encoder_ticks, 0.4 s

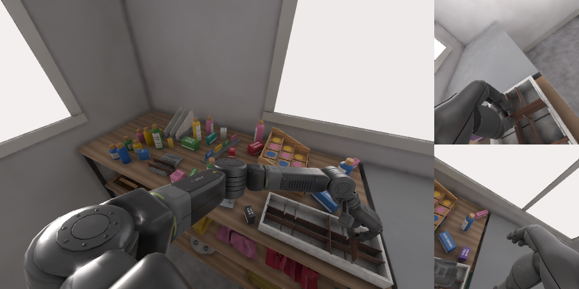R joints 109 33 -75 81 -106 91 -134, 572 -166 447, 0 0 -100, 100 0 0, 96, tips 15 -12 123, 21 106 124, 4 106 125, -13 107 122, -28 104 102. L joints 68 7 -75 63 82 -50 -26, 537 -106 91, 1 -9 -100, -31 95 -9, 0, tips 15 -39 124, 24 -52 125, 7 -53 125, -10 -43 56, -22 -42 51. Torso joints 335. Base. Head 42 36. Camera 66 57 641, 59 54 -60, 67 -74 -1
3285,2420,1189,2967,837,3084,522,96,15,-12,123,21,106,124,4,106,125,-13,107,122,-28,104,102,2816,2130,1191,2762,2981,1477,1756,0,15,-39,124,24,-52,125,7,-53,125,-10,-43,56,-22,-42,51,335,0,0,2048,2525,2458

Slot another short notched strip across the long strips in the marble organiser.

3285,2420,1189,2967,837,3084,522,96,15,-12,123,21,106,124,4,106,125,-13,107,122,-28,104,102,2820,2139,1169,2798,2927,1493,1814,0,19,-60,116,21,-40,121,5,-45,121,-10,-43,56,-21,-41,51,335,0,0,2048,2525,2458
